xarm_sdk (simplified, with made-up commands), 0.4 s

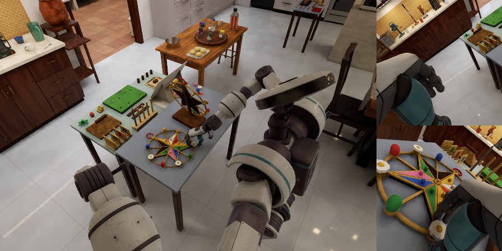R 568 -143 836, 4 3 -100, 91 42 5, 47, tips 21 24 153, 33 92 155, 9 92 155. L 464 583 1334, 4 0 -100, -100 0 -4, 50, tips 21 -23 153, 34 -93 155, 9 -93 155. Base. Camera -61 690 2085, 44 -54 -71, -79 -62 -2
right.set_servo_cartesian([568.4, -142.9, 836.3, 177.3, -0.7, 115.0])
right.set_gripper_position(338)
right.move_thumb(21.2, 24.1, 153.2)
right.move_index(33.4, 91.6, 154.8)
right.move_middle(9.0, 91.8, 154.6)
left.set_servo_cartesian([463.6, 582.6, 1333.8, -177.9, 0.2, -89.9])
left.set_gripper_position(358)
left.move_thumb(21.1, -22.8, 153.1)
left.move_index(33.8, -93.3, 154.7)
left.move_middle(8.8, -93.3, 154.7)
base.move(0.0, 0.0, 0.0)

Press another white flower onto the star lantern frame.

right.set_servo_cartesian([565.5, -142.4, 851.9, 177.3, -0.7, 115.0])
right.set_gripper_position(327)
right.move_thumb(21.0, 24.3, 153.2)
right.move_index(33.4, 90.8, 154.8)
right.move_middle(9.0, 91.0, 154.6)
left.set_servo_cartesian([463.7, 582.5, 1333.6, -177.9, 0.2, -89.9])
left.set_gripper_position(361)
left.move_thumb(21.3, -22.3, 153.0)
left.move_index(33.7, -93.4, 154.7)
left.move_middle(8.8, -93.4, 154.7)
base.move(-0.1, 0.0, 0.0)
